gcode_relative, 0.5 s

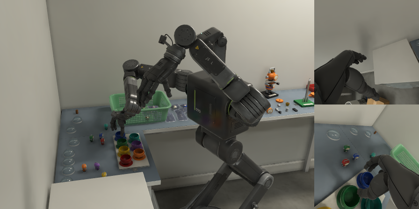R 361 -370 79, 6 -6 -100, 11 -99 7, 59, tips 15 10 124, 24 83 126, 6 83 126, -10 40 66, -21 39 59. L 484 198 517, 0 0 -100, -100 0 0, 96, tips 15 12 123, 21 -106 124, 4 -106 125, -13 -107 122, -28 -104 102. Base. Camera 1013 1034 952, -49 -76 -42, -84 54 0

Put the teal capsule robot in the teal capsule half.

T1 G91 G1 X-0.5 Y-19.8 Z-0.5 A-0.4 B-2.2 C-19.8 S59.0
T2 G91 G1 X0.5 Y0.2 Z-0.2
